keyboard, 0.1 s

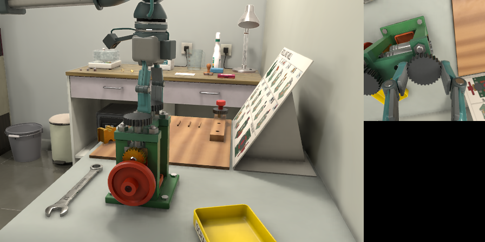R -59 161 681, 0 100 0, 35 0 94, 48. Base. Camera 336, 1 28 96, 100 -3 0

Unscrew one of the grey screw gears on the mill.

> z15
